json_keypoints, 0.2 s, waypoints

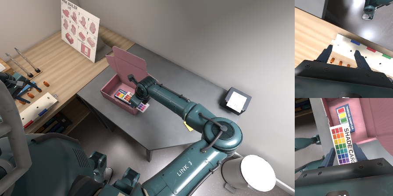R 458 -51 948, 6 33 -94, 98 -21 -1, 55. L 264 456 961, 14 -9 -99, -99 6 -14, 70. Base. Camera 159 -250 1594, 46 21 -87, 41 -91 0
{"right": {"points": [450.1, -90.8, 1060.8, 420.9, -42.8, 948.3, 494.4, -58.5, 947.6]}, "left": {"points": [247.7, 467.0, 1079.4, 219.8, 458.6, 954.6, 308.5, 453.6, 967.4]}, "base": [0.0, 0.0, 0.000]}

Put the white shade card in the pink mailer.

{"right": {"points": [473.6, -43.6, 1054.6, 444.7, 3.4, 942.0, 516.7, -9.4, 941.9]}, "left": {"points": [247.9, 467.3, 1079.3, 220.0, 458.7, 954.6, 308.7, 453.7, 967.4]}, "base": [0.1, 0.1, 0.000]}
